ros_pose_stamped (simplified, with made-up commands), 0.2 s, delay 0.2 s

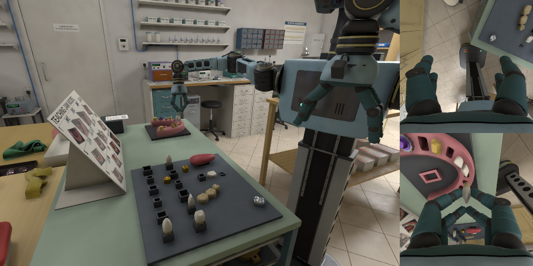R 200 -648 124, 13 21 -97, -84 55 1, 10, tips 18 -13 131, 19 13 131, -19 6 129, -19 -8 129. L 398 106 280, 0 0 -100, 0 -100 0, 112, tips 19 66 131, 19 -66 131, -19 -66 131, -19 66 131. Base. Camera 868 197 418, -64 -67 -37, -72 69 0
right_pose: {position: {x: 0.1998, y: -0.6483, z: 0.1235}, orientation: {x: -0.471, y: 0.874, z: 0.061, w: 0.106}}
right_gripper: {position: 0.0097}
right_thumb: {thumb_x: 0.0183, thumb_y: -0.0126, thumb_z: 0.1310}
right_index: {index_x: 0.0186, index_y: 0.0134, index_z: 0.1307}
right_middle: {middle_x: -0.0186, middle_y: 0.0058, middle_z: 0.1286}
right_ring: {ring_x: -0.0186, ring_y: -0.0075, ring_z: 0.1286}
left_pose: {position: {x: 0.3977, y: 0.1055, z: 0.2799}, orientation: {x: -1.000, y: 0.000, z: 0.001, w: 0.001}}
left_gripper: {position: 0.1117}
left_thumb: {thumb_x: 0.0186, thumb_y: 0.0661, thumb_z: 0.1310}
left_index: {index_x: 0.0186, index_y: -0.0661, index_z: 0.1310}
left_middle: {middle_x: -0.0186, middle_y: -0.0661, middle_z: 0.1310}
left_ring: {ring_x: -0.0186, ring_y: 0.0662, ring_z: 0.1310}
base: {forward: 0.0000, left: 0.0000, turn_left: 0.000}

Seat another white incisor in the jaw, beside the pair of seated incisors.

right_pose: {position: {x: 0.1993, y: -0.6484, z: 0.0907}, orientation: {x: -0.471, y: 0.874, z: 0.061, w: 0.106}}
right_gripper: {position: 0.0000}
right_thumb: {thumb_x: 0.0183, thumb_y: -0.0055, thumb_z: 0.1284}
right_index: {index_x: 0.0186, index_y: 0.0017, index_z: 0.1259}
right_middle: {middle_x: -0.0186, middle_y: 0.0037, middle_z: 0.1271}
right_ring: {ring_x: -0.0186, ring_y: -0.0049, ring_z: 0.1269}
left_pose: {position: {x: 0.3977, y: 0.1054, z: 0.2800}, orientation: {x: -1.000, y: 0.000, z: 0.000, w: 0.001}}
base: {forward: 0.0001, left: 0.0000, turn_left: 0.000}
